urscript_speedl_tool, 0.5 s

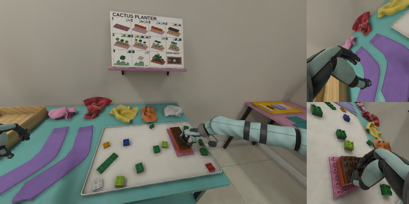R 199 463 361, -10 99 -8, -81 -3 58, 0, tips 15 30 91, 16 46 92, 5 37 55. L -426 319 216, 0 100 0, 33 0 -95, 53, tips 13 -6 104, 18 -72 106, 3 -72 105. Base. Head -15 18. Camera 505, 3 51 86, 100 -6 0

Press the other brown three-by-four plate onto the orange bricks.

speedl(in_tool([-0.002, -0.002, 0.004, 0.00, 0.00, 0.00]), a=5) # right
rq_move(254) # right
set_thumb([0.000, 0.000, 0.000]) # right
set_index([0.000, 0.000, 0.000]) # right
set_middle([0.000, 0.000, 0.000]) # right
speedl(in_tool([0.000, 0.000, 0.000, 0.00, 0.00, 0.00]), a=5) # left
rq_move(87) # left
set_thumb([0.000, 0.000, 0.000]) # left
set_index([0.000, 0.000, 0.000]) # left
set_middle([0.000, 0.000, 0.000]) # left
set_base([0.000, 0.000, 0.000])
set_head([0.00, 0.00])
